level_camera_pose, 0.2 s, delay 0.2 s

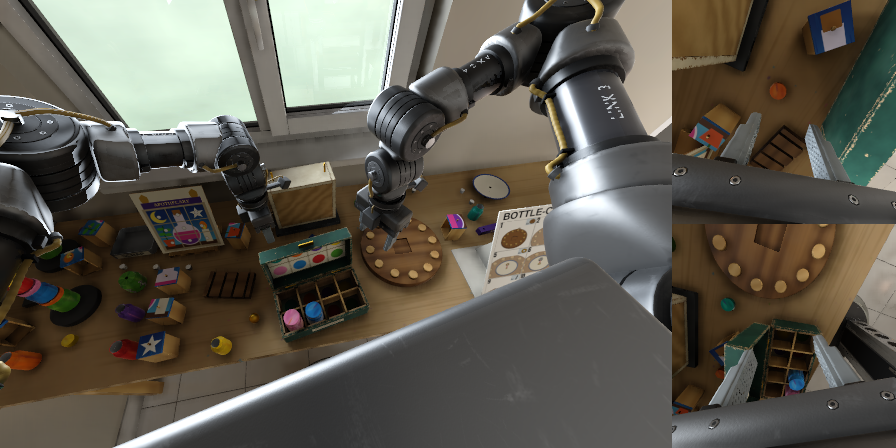R 94 482 312, -1 100 0, 67 0 -74, 66. L -191 558 377, 0 100 -1, 44 -1 -90, 52. Base. Head -20 54. Camera 732, 0 81 58, 100 0 0
R523620328499600500567500426066 L452639344500600499544499410052 B500500500 E500500

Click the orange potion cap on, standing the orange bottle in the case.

L451660346500600500569500427052 E501500
